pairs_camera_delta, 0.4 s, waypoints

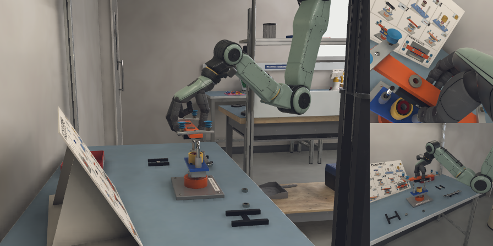R 14 18 1117, 1 99 17, -99 3 -12, 44, tips 19 25 148, 31 88 150, 8 88 150, -13 52 67. Base. Camera 389, -1 -99 -17

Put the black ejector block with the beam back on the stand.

position x=+20 y=+1 z=-23 rotation rx=+0.4 ry=+0.1 rz=-0.2 grip=-14 thumb thumb_x=+2 thumb_y=+26 thumb_z=-7 index index_x=-1 index_y=-14 index_z=-3 middle middle_x=+0 middle_y=-12 middle_z=-4 ring ring_x=+0 ring_y=+0 ring_z=+0
